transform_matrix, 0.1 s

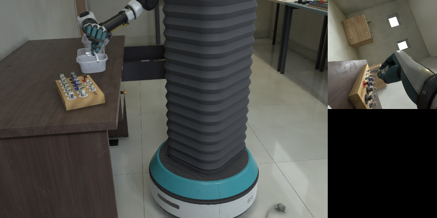R 458 -169 857, 63 46 -63, -8 84 54, 0, tips 15 37 124, 16 57 125, 7 45 63, -10 43 56, -22 42 51. Base. Camera 1106 797 1141, -65 -63 -42, -68 73 -3
matrix: -0.776 -0.076 0.626 0.458 0.288 0.840 0.460 -0.169 -0.560 0.538 -0.630 0.857; gripper: 0.000; thumb: 0.015 0.037 0.124; index: 0.016 0.057 0.125; middle: 0.007 0.045 0.063; ring: -0.010 0.043 0.056; little: -0.022 0.042 0.051
base: 0.000 0.000 0.000

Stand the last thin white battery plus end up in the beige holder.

matrix: -0.801 -0.305 0.515 0.503 -0.067 0.901 0.429 -0.130 -0.595 0.309 -0.742 0.855; thumb: 0.017 0.048 0.120; index: 0.017 0.047 0.122; ring: -0.010 0.044 0.056
